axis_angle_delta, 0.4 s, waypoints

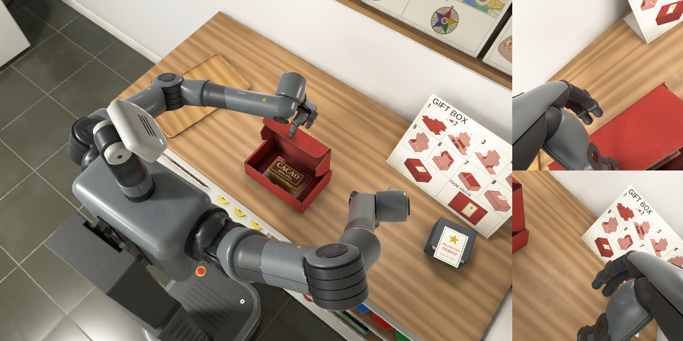R 439 -442 1099, -17 0 -98, 98 -1 -17, 55, tips 17 11 124, 27 82 125, 6 83 124, -16 82 121. L 563 -93 1086, -34 3 -94, -94 7 34, 61, tips 17 -8 124, 27 -85 125, 6 -85 125, -16 -86 121. Base. Camera -131 -463 2245, 37 30 -88, 58 -81 -3

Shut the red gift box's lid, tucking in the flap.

right position: 0.1 0.0 0.0; rotation: 0.20 0.15 0.97 0.5; gripper: 5.4; thumb: 0.0 0.0 0.0; index: 0.0 0.0 0.0; middle: 0.0 0.0 0.0; ring: 0.0 0.0 0.0
left position: -3.9 0.3 -2.5; rotation: -0.07 -1.00 0.00 12.9; gripper: 6.0; thumb: 0.0 0.0 0.0; index: 0.0 0.0 0.0; middle: 0.0 0.0 0.0; ring: 0.0 0.0 0.0
base: 0.0 0.0 0.0
